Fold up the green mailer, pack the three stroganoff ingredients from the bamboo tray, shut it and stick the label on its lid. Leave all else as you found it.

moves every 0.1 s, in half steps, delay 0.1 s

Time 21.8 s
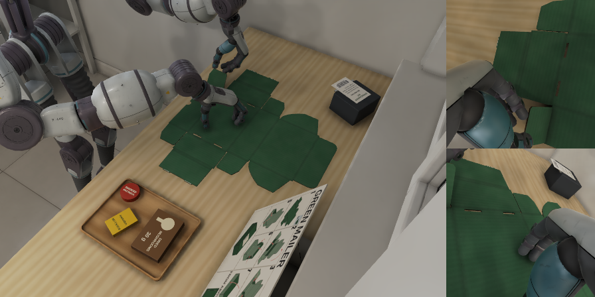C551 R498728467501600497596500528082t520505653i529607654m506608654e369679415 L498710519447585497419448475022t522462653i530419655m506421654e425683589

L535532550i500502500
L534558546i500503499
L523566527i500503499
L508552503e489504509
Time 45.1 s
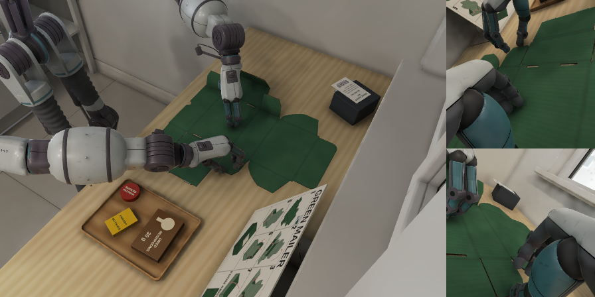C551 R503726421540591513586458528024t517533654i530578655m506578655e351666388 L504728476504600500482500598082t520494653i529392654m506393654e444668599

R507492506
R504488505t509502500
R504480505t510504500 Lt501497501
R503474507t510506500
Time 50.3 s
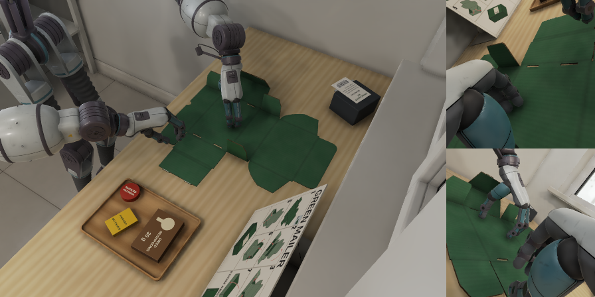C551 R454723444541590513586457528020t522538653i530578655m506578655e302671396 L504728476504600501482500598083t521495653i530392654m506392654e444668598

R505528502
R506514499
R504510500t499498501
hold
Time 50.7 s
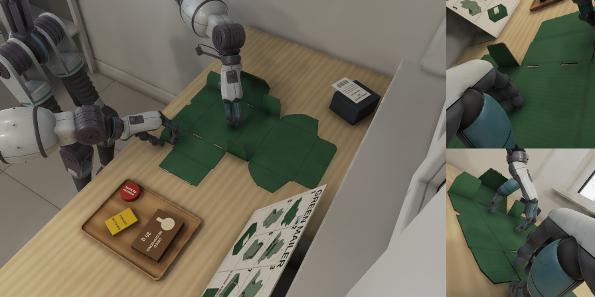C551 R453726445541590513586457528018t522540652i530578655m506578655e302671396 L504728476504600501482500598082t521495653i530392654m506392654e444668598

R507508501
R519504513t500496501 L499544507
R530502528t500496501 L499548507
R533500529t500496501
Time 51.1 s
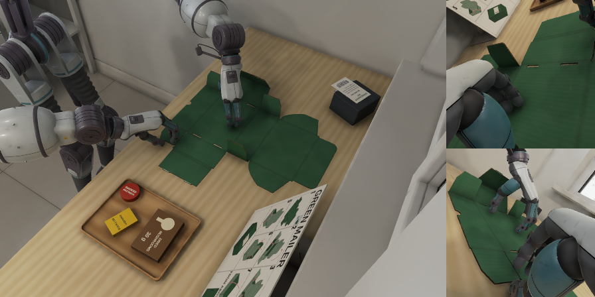C551 R454726447541590513586457528019t521539653i530578655m506578655e304674399 L504728476504600501482500598082t521495653i530392654m506392654e444668598

R524500520 L499550507
R516500511
R511500504t505504500
R510494502t506506499
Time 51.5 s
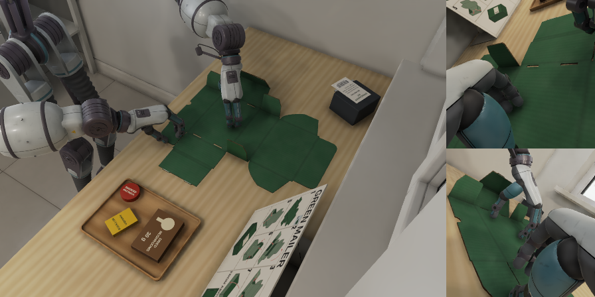C551 R457725450540591513586458528027t517531654i530578655m506578655e306676401 L504728476504600501482500598083t521495653i530392654m506392654e444668598

R508488503t507508499
R506482504t508510498
R504478505t508512498
R507472510t509513498
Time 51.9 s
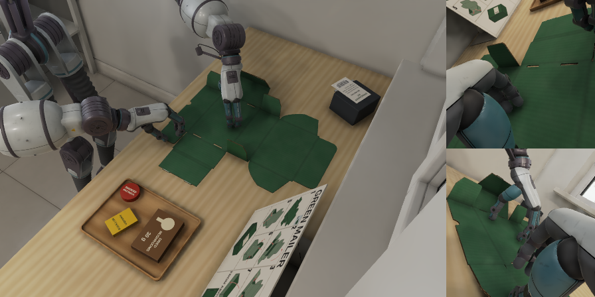C551 R457722450541591513586458529027t517531654i530578655m506578655e306675400 L504728476504600501482500598083t521495653i530393654m506392654e444668598

R509468516t509512498
R514466522t510512498e507514516
R518470527t510511498e511518521
R516484521t511510498e510514518
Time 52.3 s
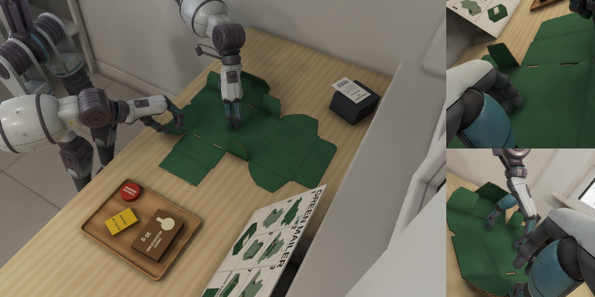C551 R457714453541591513586457529020t519538653i530578655m506578655e307677402 L504728476504600500482500598083t521495653i530393654m506392654e444668598

R512498512e505508511
Rt509503499e501504506
Rt504500500
Rt502497501
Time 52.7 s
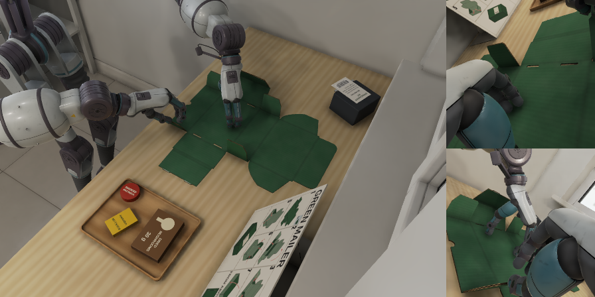C551 R458712455541590513586457528011t527547651i530578655m506578655e307677403 L504728476504600501482500598083t521495653i530392654m506392654e444668598

R506506499t500495502
R499500487t499493502
R490496472t499493502
R485510461t498494502
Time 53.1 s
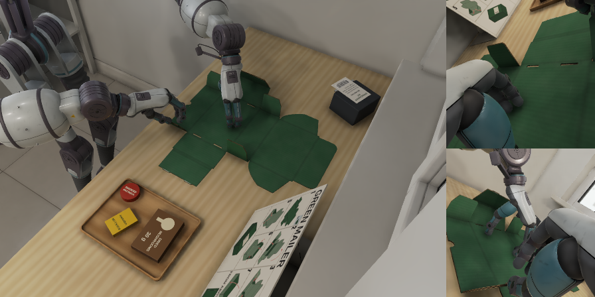C551 R457712453541590513586457528017t526541653i530578655m506578655e306675401 L504728476503600501482500598083t521495653i530392654m506392654e444668598

R484534459t497497501
R487556471t496499500
R497558484
R509542505
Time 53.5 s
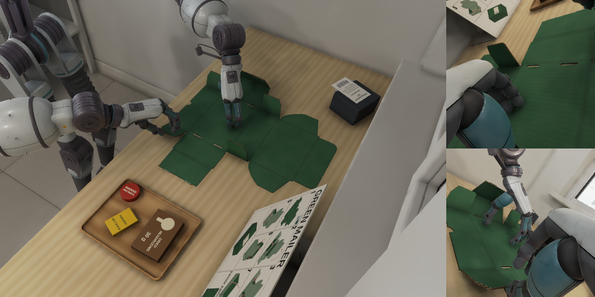C551 R454719447541590513586457528020t522538654i530578655m506578655e302672397 L504728476504600501482500598083t521495653i530393654m506392654e444668598

R519518518
R523486527
R523462533m500501500
R530448539
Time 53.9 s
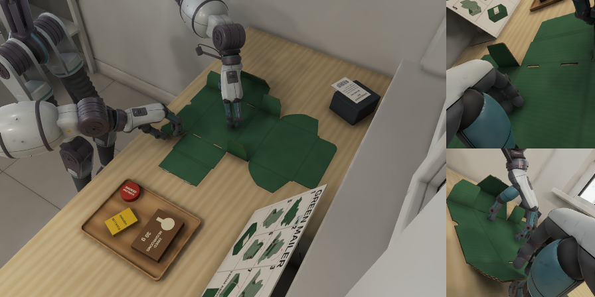C551 R456720450541590513586457528020t521537653i530578655m506578655e305676401 L504728476504600500482500598083t521495653i530393654m506392654e444668598

R533452546
R539466555
R544484561
R546506565
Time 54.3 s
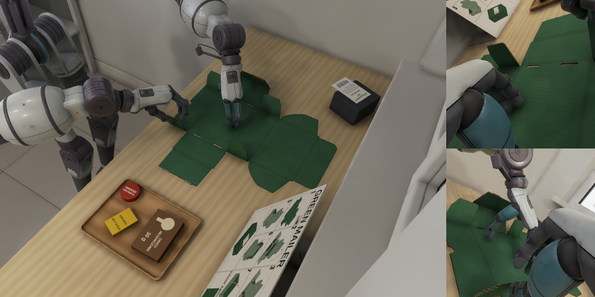C551 R463710461541590513586457528021t521537653i530578655m506578654e313683410 L504728476504600501482500598083t521495653i530393654m506392654e444668598

R544528561
R537546549
R529554537t501501500e519522548
R519554524e509516535
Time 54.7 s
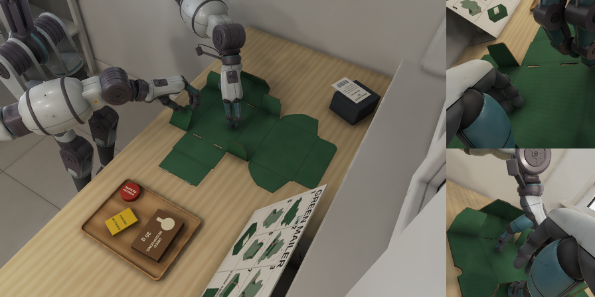C551 R470716473541590513586457528021t521538653i530578655m506578654e320689421 L504728476503600501482500598083t521495653i530393654m506392654e444668598

R512546512e504508520
R508530503e501504506
R505508498
R496466486
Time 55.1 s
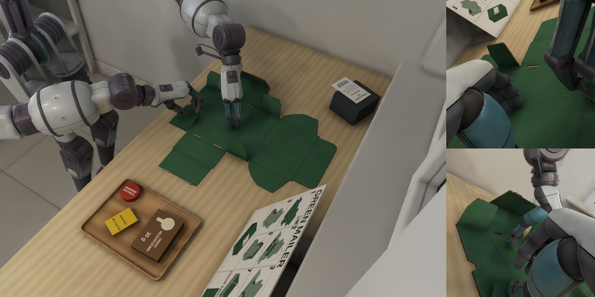C551 R472723475541590513586457528019t522539653i530578655m506578654e320690423 L504728476504600501482500598083t521495653i530392654m506392654e444668598

R488424473
R476408451t499499500
R467422436
R472460416
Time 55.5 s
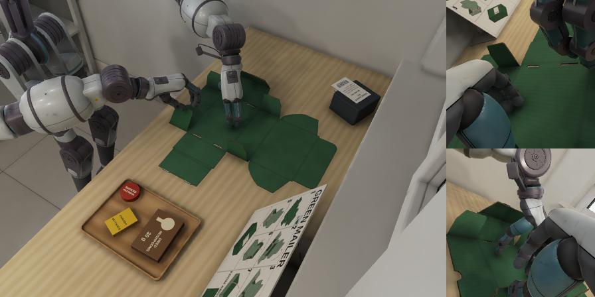C551 R467708468541590513586457528020t522538653i530578655m506578654e317685413 L504728476503600501482500598083t521495653i530392654m506392654e444668598

R486498399
R499528389e480442415
R507538386e486440419
R507544388e494438422
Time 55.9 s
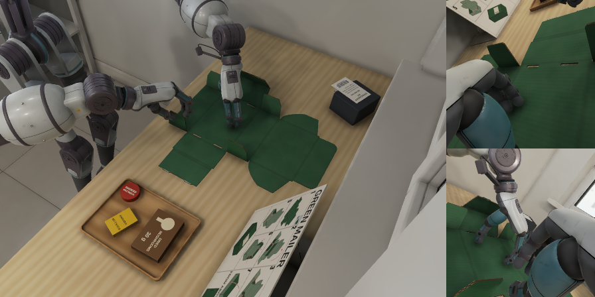C551 R464707448541590513586457528020t521538653i530578655m506578654e312673396 L504728476504600501482500598083t521495653i530392654m506392654e444668598

R507546388e499434422
R508546389e506430423
R508544389e515426424
R509546396e521426429
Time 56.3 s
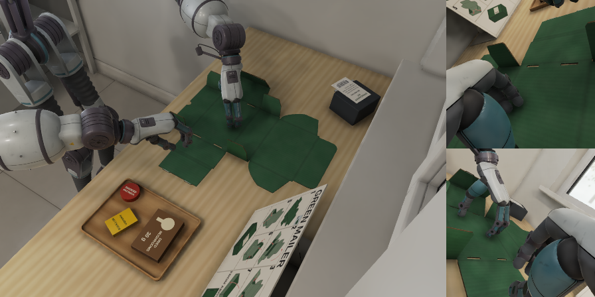C551 R465715425541590513586457528020t521538653i530578655m506578654e313659380 L504728476504600501482500598083t521495653i530392654m506392654e444668598

R508548409e529430437
R510544443e527458462
R508542479e519490489
R506530504
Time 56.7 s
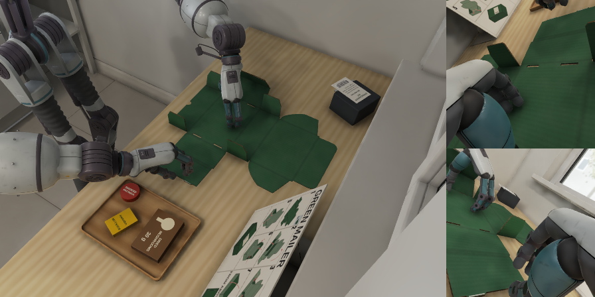C551 R465724410541590513586457528020t521538653i530578655m506578654e318649371 L504728476504600500482500598083t521495653i530393654m506392654e444668598

hold
hold
hold
hold
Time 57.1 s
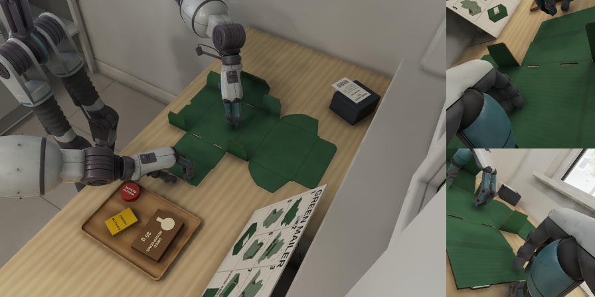C551 R466726410541590513586457528020t521538653i530578655m506578654e318650371 L504728476504600500482500598083t521495653i530393654m506392654e444668598

hold
R508508499
R510508498
R508508499
hold
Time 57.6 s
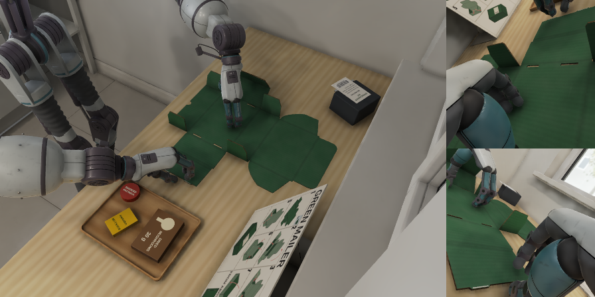C551 R466726410541590513586457528019t521539653i530578655m506578654e319650371 L504728476504600500482500598083t521495653i530393654m506392654e444668598

Rt500499500
hold
R509506505
R517506523
R522504536
R522502530t501498501
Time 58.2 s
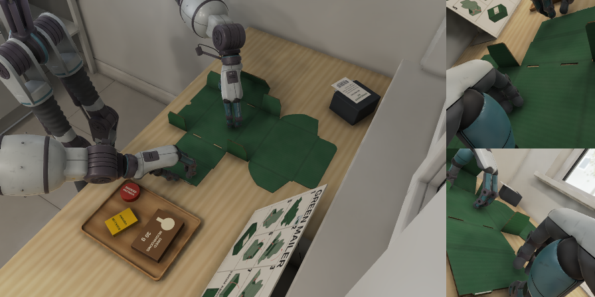C551 R468726414541590513586457528021t520537653i530578655m506578654e319655375 L504728476504600501482500598083t521495653i530393654m506392654e444668598

R518500516
R513500510
R510498507t507506499
R507494506t508508499
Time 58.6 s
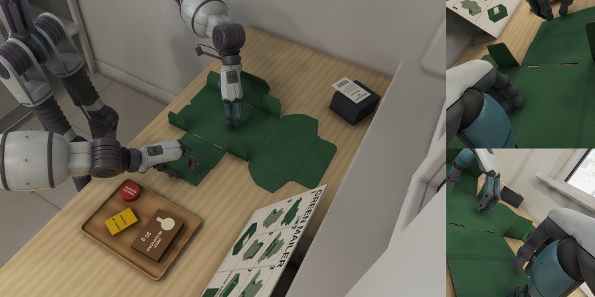C551 R469725416540591513586458529028t516531654i530578655m506578654e320657377 L504728476504600500482500598083t521496653i530393654m506392654e444668598

R505486507t509510499
R506480508t510512498
R507474510t511513498
R509468516t512513498
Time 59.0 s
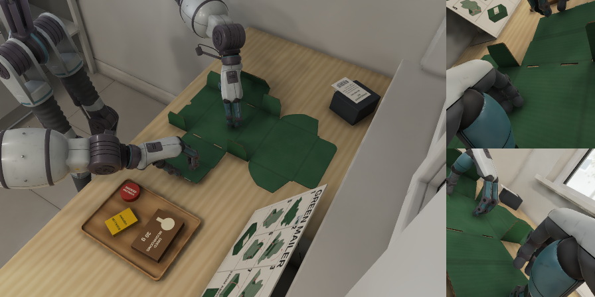C551 R469720416541591512586458529026t517533654i530578655m506578654e318657377 L504728476504600500482500598083t521496653i530393654m506392654e444668598

R511466521t513513498
R515464528t513512498
R519468533t512511498
R522474534t512507498
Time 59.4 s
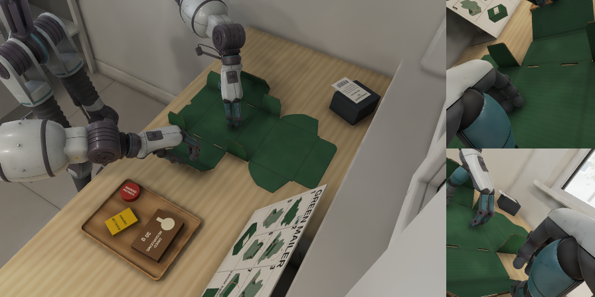C551 R471712420541590513586457529014t523544652i530578655m506578654e319659379 L504728476504600500482500598083t521495653i530393654m506392654e444668598

R520482531
R514492516t505499500
R508500508t502496501
R505504502t499495502
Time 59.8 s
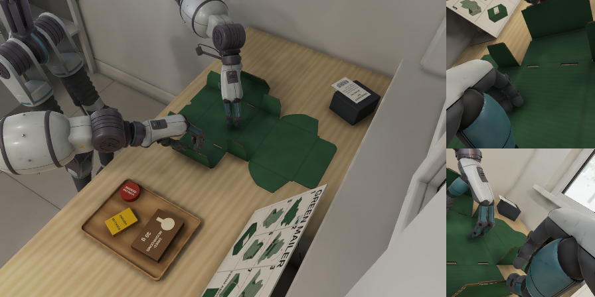C551 R473709424541590513586457528013t528546651i530578655m506578654e320662381 L504728476504600500482500598083t521495653i530393654m506392654e444668598

Rt498494502
Rt497494501
Rt498495501
Rt498496501
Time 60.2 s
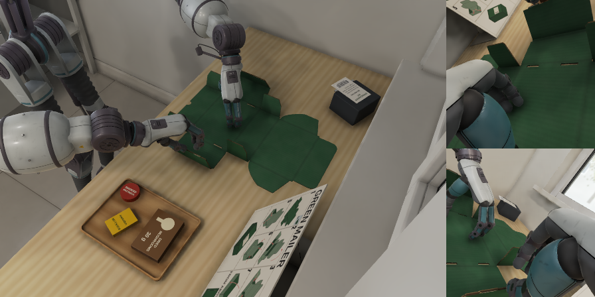C551 R473708424541590513586457528020t524538653i530578655m506578654e320662381 L504728476504600500482500598083t521495653i530392654m506392654e444668598

Rt498498500
Rt499499500
hold
Rt500502500
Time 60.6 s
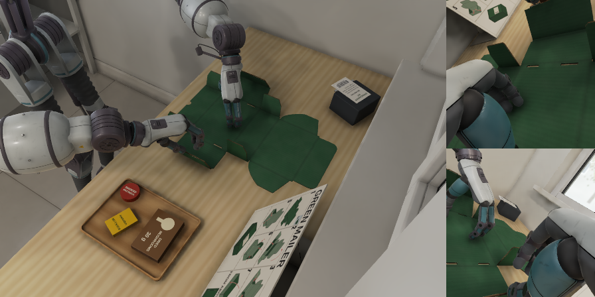C551 R473708424541590513586457528023t522535654i530578655m506578654e320662381 L504728476504600500482500598083t521495653i530393654m506392654e444668598

R507502490
R507492471t500503500
R502498451t500503499
R485530437t500503499
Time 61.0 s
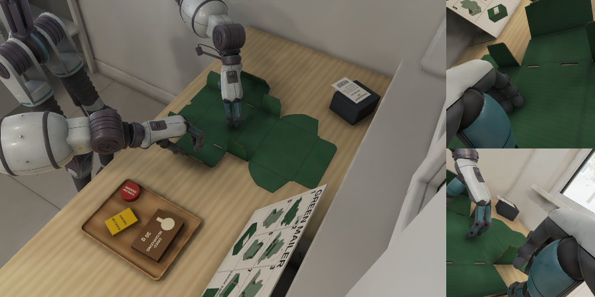C551 R473707419541590513586457528021t522537654i530578655m506578654e320658378 L504728476504600500482500598083t521495653i530392654m506392654e444668598

R473566438
R478588455t500499500
R493584479t500499500
R511552504
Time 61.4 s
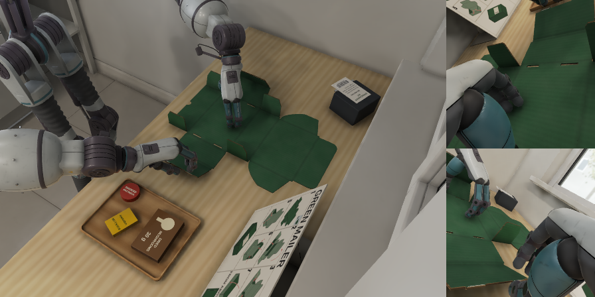C551 R468722410541590514586457528020t522538653i530578655m506578654e319652373 L504728476504600500482500598083t521495653i530393654m506392654e444668598

R520510520
R522472530
R523448533
R533436545
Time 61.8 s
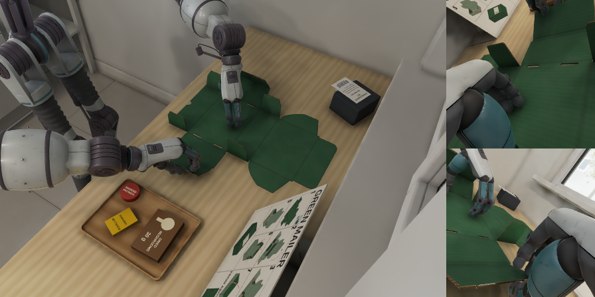C551 R471717416541590513586457528021t521537653i530578655m506578654e320656376 L504728476504600500482500598083t521495653i530393654m506392654e444668598

R541444558
R551462572
R553486577
R553514577t501501501
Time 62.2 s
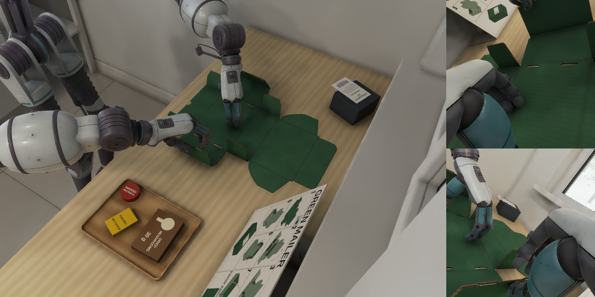C551 R480708429541590513586457528022t521537653i530578655m506579654e327666386 L504728476504600500482500598083t521495653i530393654m506392654e444668598

R548538569
R539556555t501502500
R529562537t503503500
R520562522
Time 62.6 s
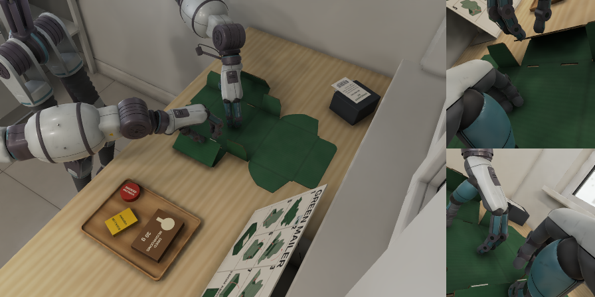C551 R487716441541590513586457528021t520537654i530578655m506579655e334675396 L504728476504600500482500598083t521495653i530393654m506392654e444668598

R512554512t502502500
R508536503
R504506498t501501499
R501462493
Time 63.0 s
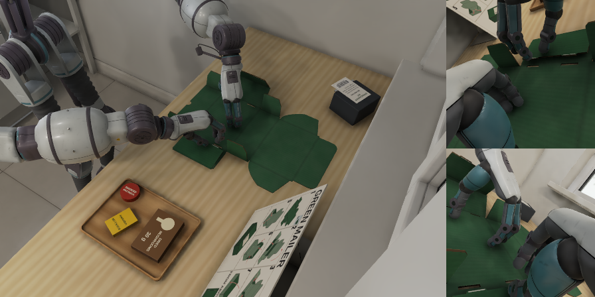C551 R488722443541590513586457528019t522540653i530578655m506579654e335677398 L504728476504600501482500598083t521495653i530393654m506392654e444668598

R495428483t500499500
R484408463e480470459
R468416442e465454441
R451444414t500499500e445436424
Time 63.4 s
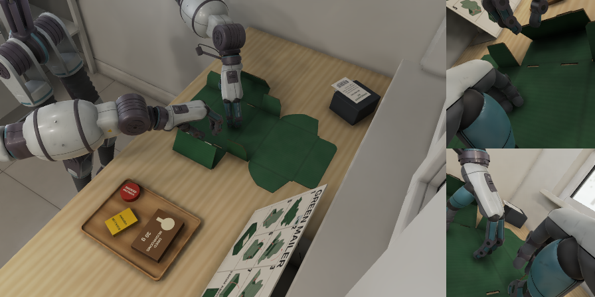C551 R484705436541590513586457528020t522539653i530578655m506579654e331671391 L504728476503600500482500598083t521495653i530392654m506392654e444668598

R446484401t499499500e436426423
R452530410e443436440
R471568439e468462466
R497604484e497506503
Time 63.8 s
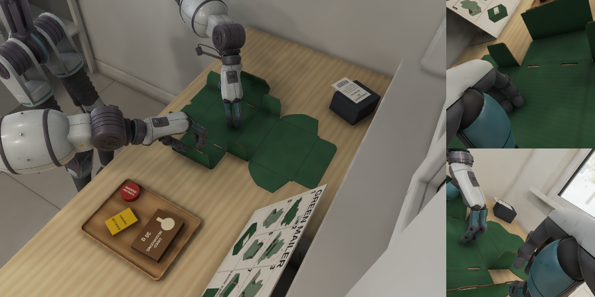C551 R473708419541590513586457528020t521538653i530578655m506579654e320659378 L504728476504600500482500598083t521495653i530393654m506392654e444668598

R519608518e522536530
R524606535e529546542
R525610533i499486498e530552548
R532568523i498480497e526546545
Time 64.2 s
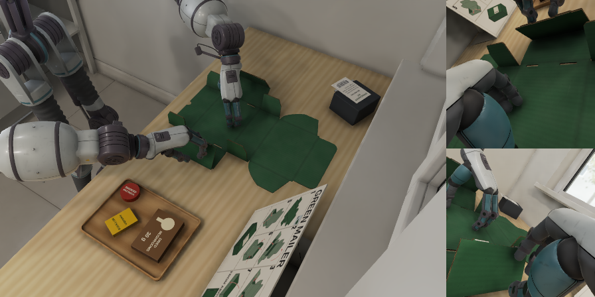C551 R476726425542590515585456528022t521538653i530581655m506579654e324665384 L504728476503600501481500598082t520494653i529391654m506392654e444668598

R534508527i500493498e521534537 L500550504500502500500
R527506536e519532538
R524506535t500498500i500501500e517528534
R518506521i500503501e510518522
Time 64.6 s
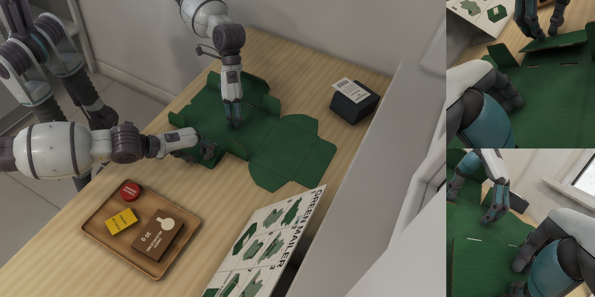C551 R480726430541590513586457528020t517535653i530573653m506579654e328671390 L504728476504600500482500598083t521495653i529393654m506392654e444668598

R512508512t505502500i500504501e505510511
R508506508t508505500i500504502e502506505 L497550508
R508498508t509506500i500504501e500504504
R508486508t510507500i500503501e499502503
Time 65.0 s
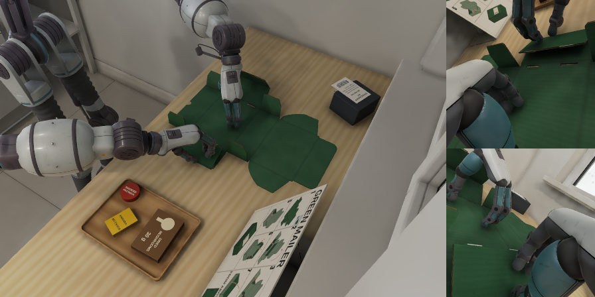C551 R481725431540591513586458529025t515533653i530577654m506579654e328671391 L504728476504600500482500598083t521496653i529393654m506392654e444668598

R509472511t511508500i500503501e500502504
R514464516t512509499e503506507
R516462521t513511499e507510510
R517466528503500501500t513512498e508512514
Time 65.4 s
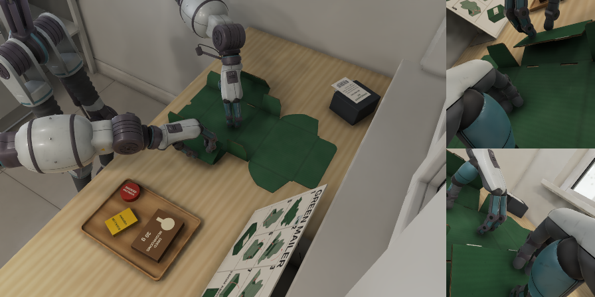C551 R482718432541591512586458529027t516532654i530580655m506579654e329671391 L504728476504600500482500598083t521496653i529393654m506392654e444668598

R519472529t514513498e512514517
R518482527t515514497i500499499
R506494508t515512497i500501499m500502500
R482492469t515511497
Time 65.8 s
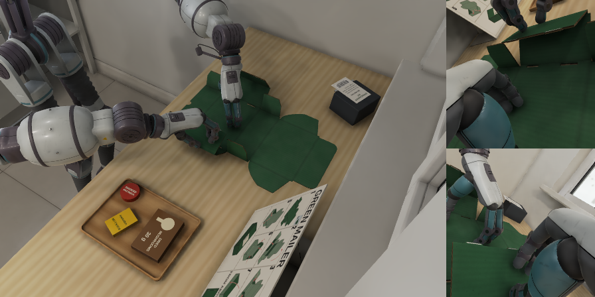C551 R483712434540591512586458529020t520539653i530579655m506579654e330672392 L504728476504600500482500598083t521495653i529393654m506392654e444668598

R459492431502498499500t513507498i500501500m500501500
R446492406497496497500t506502499
R437500412489490494500t493494502i500499500
R426506441479482492500t490492502
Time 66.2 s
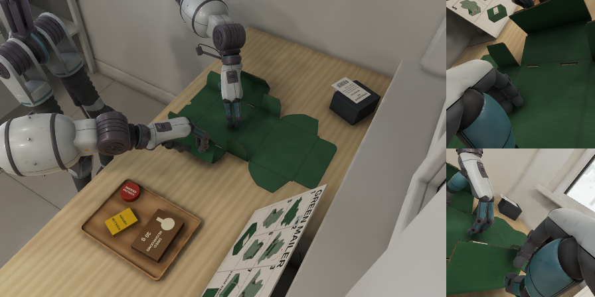C551 R472710419542590510584457534016t532544651i530580655m506580654e320658378 L504728476504600501482500598083t521495653i530392654m506392654e444668598

R421506484473478492500t490492502
R424510542470476491500
R431512587470474491500
R438510602470476491500
